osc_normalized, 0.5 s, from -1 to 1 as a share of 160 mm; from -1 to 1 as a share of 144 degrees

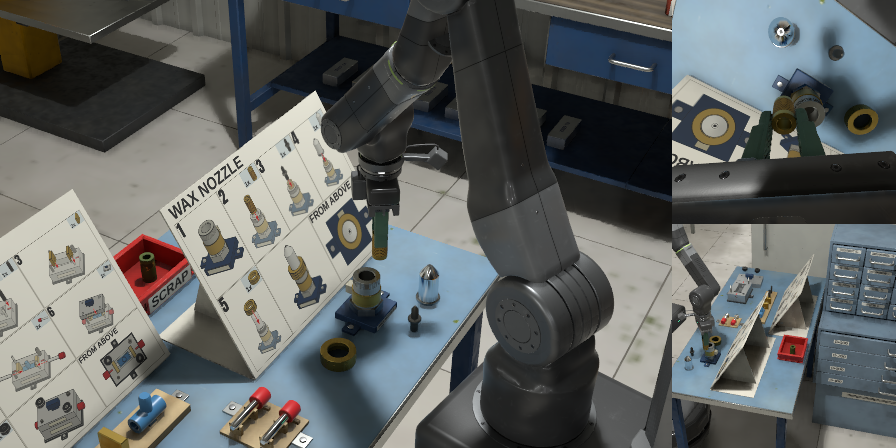R 432 -133 137, 0 -1 -100, -70 72 -1, 24. Base. Camera -357 892 1083, 53 -62 -58, -76 -65 -1

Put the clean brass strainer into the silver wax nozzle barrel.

[-0.034, 0.232, 0.030, 0.000, -0.002, -0.072, 1.00, 0.000, 0.000, 0.000]
